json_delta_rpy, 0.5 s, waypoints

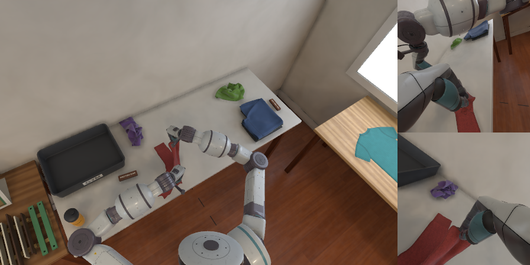R 876 -240 132, 3 0 -100, 100 5 3, 0, tips 19 47 154, 26 62 154, 6 61 155. L 623 -130 135, 3 -3 -100, -57 82 -4, 0, tips 20 -47 154, 28 -64 155, 6 -60 154. Base. Camera 142 183 1546, 41 -36 -84, -55 -83 8

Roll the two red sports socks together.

{"right": {"position": {"x": 1.5, "y": 3.4, "z": -44.4}, "rotation": {"roll": 0.1, "pitch": -0.1, "yaw": 0.0}, "thumb": {"thumb_x": 5.1, "thumb_y": 29.4, "thumb_z": -11.6}, "index": {"index_x": 3.1, "index_y": -18.1, "index_z": -7.1}, "middle": {"middle_x": 0.6, "middle_y": -8.8, "middle_z": -4.5}}, "left": {"position": {"x": 0.8, "y": 3.4, "z": -45.7}, "thumb": {"thumb_x": 4.7, "thumb_y": -30.1, "thumb_z": -11.7}, "index": {"index_x": 0.9, "index_y": 20.8, "index_z": -8.6}, "middle": {"middle_x": 0.6, "middle_y": 6.6, "middle_z": -3.5}}, "base": {"forward": 0.1, "left": -0.1, "turn_left": 0.0}}
